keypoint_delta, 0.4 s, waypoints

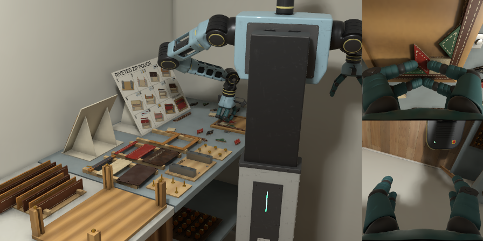R 695 544 1753, 0 100 0, -96 0 27, 112, tips 19 -66 131, 19 66 131, -19 66 131, -19 -66 131. L 203 730 1910, -8 100 5, -52 0 -86, 14, tips 19 15 108, 19 -16 109, -19 -7 108, -19 6 109. Base. Camera 739, 0 35 94, 100 0 0

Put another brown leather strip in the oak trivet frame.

R500500500t500500500i500500500m500500500r500500500 L495485502493500493504500511t500507500i500496500m500487500r500514500 B500500500
